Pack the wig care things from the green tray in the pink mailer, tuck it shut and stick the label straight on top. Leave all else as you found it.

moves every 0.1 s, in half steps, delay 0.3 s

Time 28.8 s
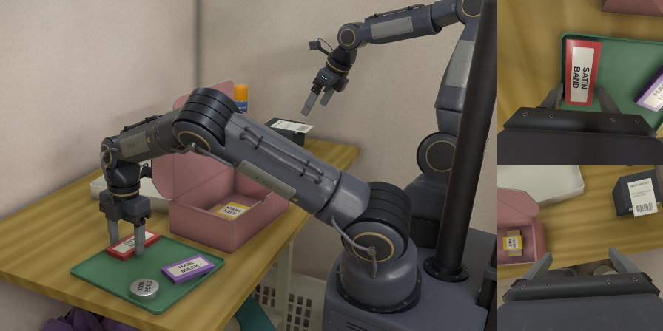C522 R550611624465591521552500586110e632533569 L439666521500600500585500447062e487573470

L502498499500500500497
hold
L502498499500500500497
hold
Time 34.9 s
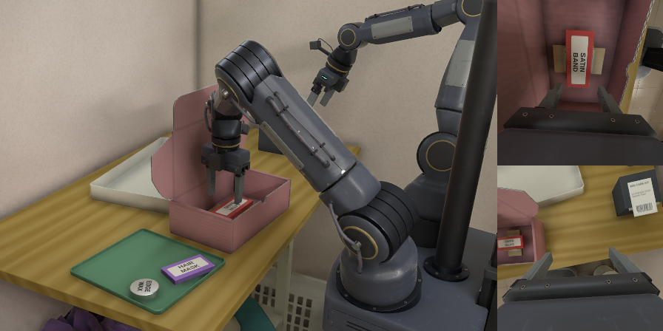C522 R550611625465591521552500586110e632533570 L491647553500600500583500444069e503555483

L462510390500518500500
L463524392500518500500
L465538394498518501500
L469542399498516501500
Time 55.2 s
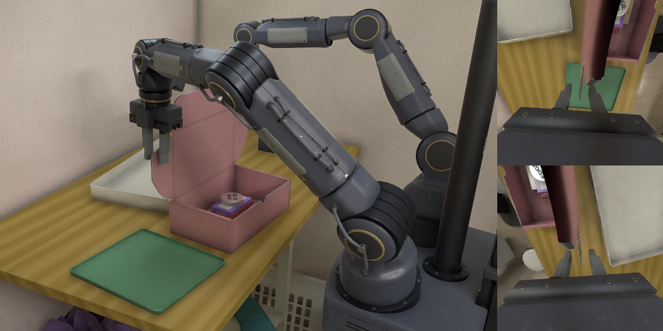C522 R503618616499600500415499552033e576550586 L454618536499600500585501448033e501554472

R502498499
hold
R502498499500500500493 L504498499500500500493
hold
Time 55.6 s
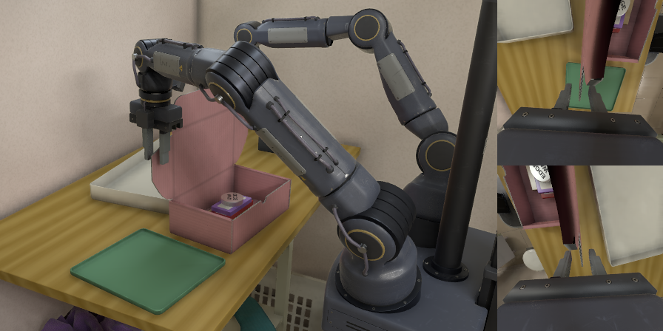C522 R503618616499600500415499552033e576550586 L454618536499600500585501448032e501554472

R501498498500500500493 L502498499500500500493
hold
R502498499500500500495 L502498499500500500496
hold
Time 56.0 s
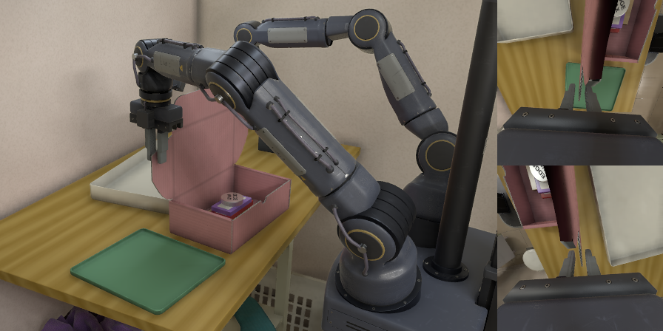C522 R503618616499600500415499552019e576550586 L454618536499600500585501448019e501554472

R502500499500500500497 L502498499500500500497
hold
hold
hold
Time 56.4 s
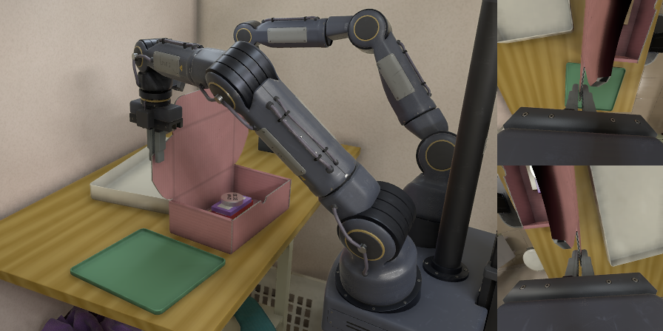C522 R503618616499600500415499552003e576550586 L454618536499600500585501448003e501554472

R510500493501516504500 L510500493502482501497
R519500486504532505504 L521500488503466503500
R524500481502540506500e522476477 L525500486506460505500
R522500481502542506500e521478477 L526500488505458503504
R519502480501542504500 L524502491505458503500
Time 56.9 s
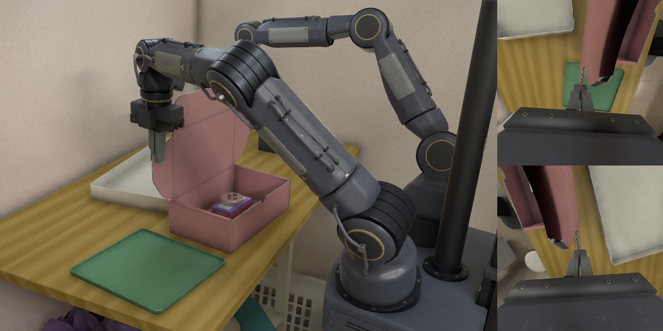C522 R504618615498600501419498558002e576549585 L455618536498600501589502454003e501553472

R519502480502542506500 L527502492505458503500
R517502479500540506500 L527502494505460503500
R517502479500542506500 L528502496505458503500
R514502477499542504500 L527502499506458500500
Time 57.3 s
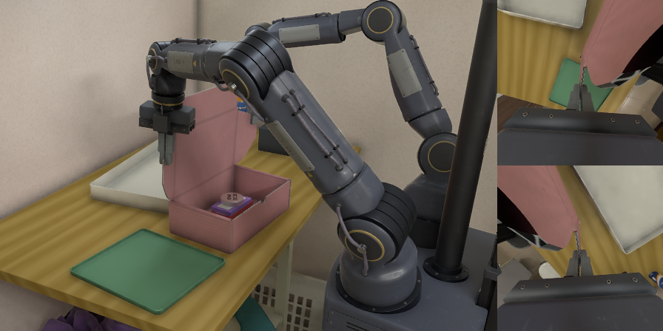C522 R508619612495600503439494579003e582544581 L460618533494600503598506482003e506549467

R512502476500540506500 L527502499506460500500
R512504476500540506500 L527502500507460502500
R509504474498540507500 L528504502507460502500
R507504475498540507500 L526504505507460502500
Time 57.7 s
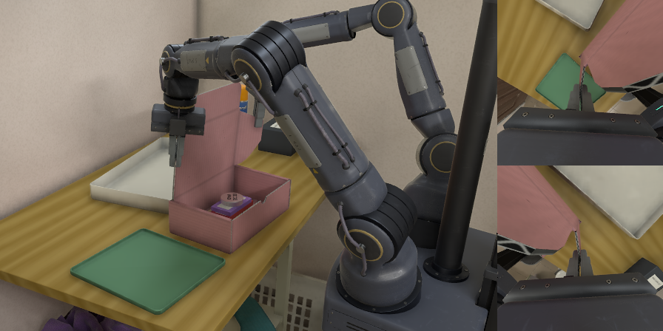C522 R511619608492600505462492592003e586540577 L465619533492600505599508509003e511545465

R505504476498540507500 L526504505508460500500
R505504476498540507500 L525504507508460500500
R503504476496540507500 L525504507508460500500
R501504475496540507500 L524504510509460502500
